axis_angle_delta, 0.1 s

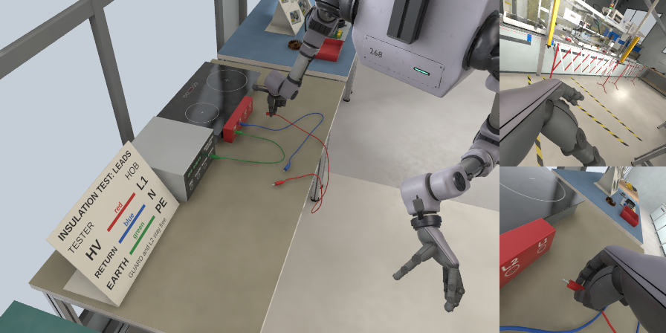R -161 -613 54, 15 3 -99, -85 -50 -14, 6, tips 15 38 124, 22 60 125, 5 58 125, -12 44 55, -28 40 51. L 361 309 331, 83 9 -55, 17 -98 9, 96, tips 15 12 123, 26 -105 124, 5 -106 125, -16 -106 122, -40 -102 103. Base. Camera 971 389 1158, -51 -52 -69, -71 71 0

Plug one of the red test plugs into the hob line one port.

right position: -1.1 -2.1 -0.7; rotation: 0.07 0.07 -1.00 5.0; gripper: 0.0; thumb: 0.3 2.6 -1.1; index: -0.1 -1.4 -0.5; middle: 0.0 -1.2 -0.6; ring: 0.0 0.0 0.0; little: 0.0 -0.1 0.1
left position: 0.0 0.0 0.0
base: 0.0 0.0 0.0
